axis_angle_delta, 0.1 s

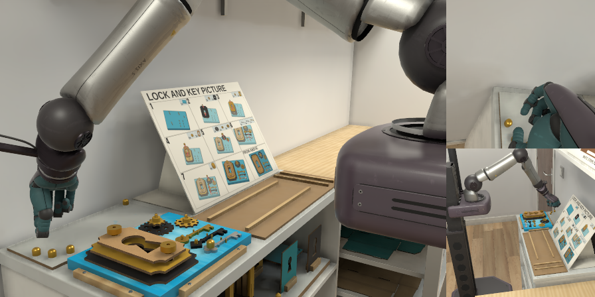R 640 183 45, 7 12 -99, 86 -51 0, 11, tips 17 28 106, 18 65 108, 6 43 74, -10 40 66, -22 39 59. Base. Camera 7 582 346, 53 -82 -22, -84 -55 0

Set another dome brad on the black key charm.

position: 0.9 0.5 -2.1; rotation: -0.08 -0.97 -0.21 0.4; gripper: 1.1; thumb: 0.0 0.0 0.0; index: 0.0 0.1 0.0; middle: 0.0 0.0 0.0; ring: 0.0 -0.1 0.0; little: 0.0 0.0 0.0
base: 0.0 0.0 0.0
